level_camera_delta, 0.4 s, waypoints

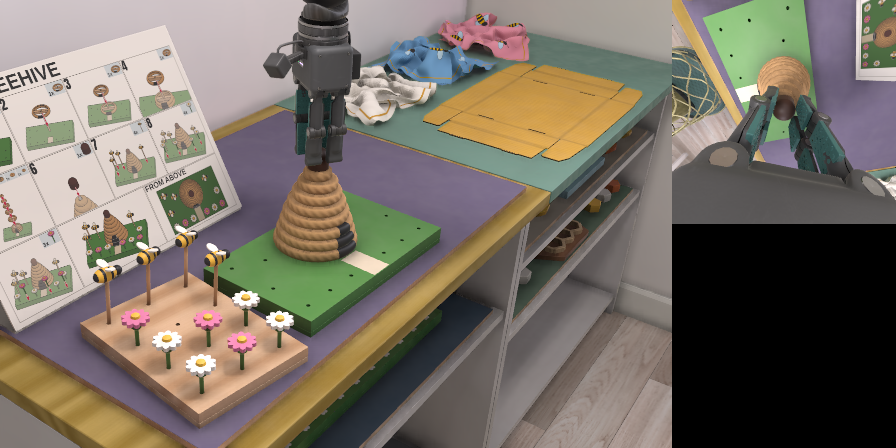R -2 468 1049, 0 100 0, -38 0 92, 26. Camera 1414, 2 49 87, 100 -5 0

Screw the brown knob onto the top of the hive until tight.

R502504499500510499488
